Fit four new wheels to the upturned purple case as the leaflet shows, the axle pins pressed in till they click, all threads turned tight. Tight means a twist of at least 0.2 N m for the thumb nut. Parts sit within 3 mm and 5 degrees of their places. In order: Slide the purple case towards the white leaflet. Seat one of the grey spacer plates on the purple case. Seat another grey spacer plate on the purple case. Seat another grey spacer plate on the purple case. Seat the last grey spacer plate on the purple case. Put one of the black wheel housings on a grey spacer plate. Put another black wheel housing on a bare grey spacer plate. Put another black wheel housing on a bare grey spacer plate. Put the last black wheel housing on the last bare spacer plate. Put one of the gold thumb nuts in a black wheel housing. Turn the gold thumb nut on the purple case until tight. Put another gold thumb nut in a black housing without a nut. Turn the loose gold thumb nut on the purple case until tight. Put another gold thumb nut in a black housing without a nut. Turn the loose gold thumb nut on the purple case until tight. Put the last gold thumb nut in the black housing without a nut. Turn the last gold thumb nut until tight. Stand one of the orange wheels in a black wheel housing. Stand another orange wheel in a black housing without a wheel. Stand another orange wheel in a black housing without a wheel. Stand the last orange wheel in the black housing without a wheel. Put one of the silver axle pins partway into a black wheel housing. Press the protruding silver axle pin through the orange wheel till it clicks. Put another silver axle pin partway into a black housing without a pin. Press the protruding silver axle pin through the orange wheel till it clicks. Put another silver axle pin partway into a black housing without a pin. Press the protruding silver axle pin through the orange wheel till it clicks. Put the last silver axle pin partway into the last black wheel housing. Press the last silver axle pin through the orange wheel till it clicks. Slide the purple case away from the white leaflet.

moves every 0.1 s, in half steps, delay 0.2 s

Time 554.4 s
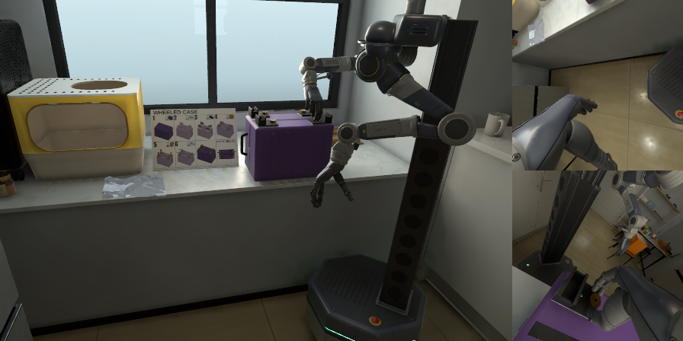C524 R572604639499600500534500406029t515525624i524569625m507569625r490540566l478539559e629548688 L572642512525586455579456458096t515512623i521394624m504394625r487393622l472396602e643568483

R502500501502476501500e475488494
R503500499500492500500
hold
R501500498
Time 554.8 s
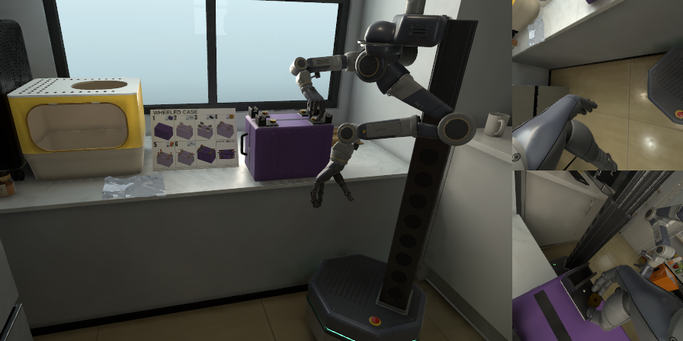C524 R572604639499600500562500421029t515525624i524569625m507569625r490540566l478539559e622547686 L572642512525586456579456458096t515512623i521394624m504394625r487393622l472396602e643567483

Rt500503501i500496500m500496500
R501500498500502500500i500495500m500495500
R503500499500506500500t500504500i500495500m500495500
R503500499502514501500t500504499i500498499m500498499
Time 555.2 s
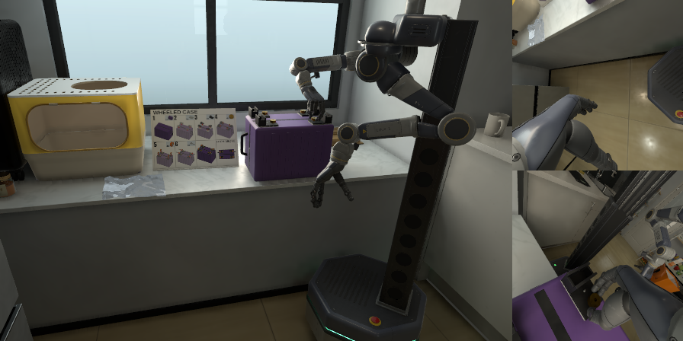C524 R572604639499600499562500421024t515527625i524565625m507566625r490540566l478539559e622547686 L572642512525586456579456458096t515512623i521394624m504394625r487393622l472396602e643567483

R502502501502526501500t501512497i499495499m499495498r500500498l501500499
R503502499500544500500t503520494i498492497m499491496r500500497l501500497
R503500499500560500500t503522493i498490497m499489496e555510513
R503500499500568500500t503522493i498489497m500489496r500500497l501500497
